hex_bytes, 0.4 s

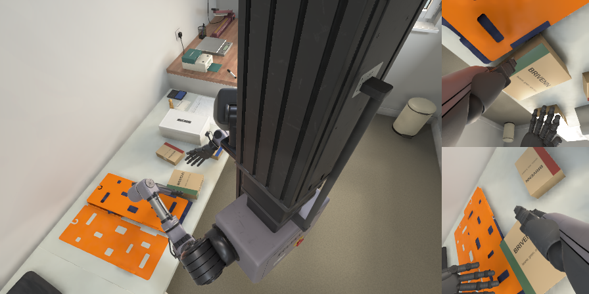R -193 1084 801, -50 17 -85, -57 67 47, 29, tips 55 104 74, 30 143 97, 5 153 102, -20 145 98, -45 123 84. L -301 1068 710, 43 7 90, -31 -92 22, 28, tips 55 -104 74, 30 -140 101, 5 -153 102, -20 -145 97, -44 -123 85. Base. Camera 1259, -3 76 65, 100 4 0

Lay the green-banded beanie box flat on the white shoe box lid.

76F87889C7F281281FB188008008008008008008008008008008008008008008008687527FE7F67FF81BB59800800800800800800800800800800800800800800800800800800
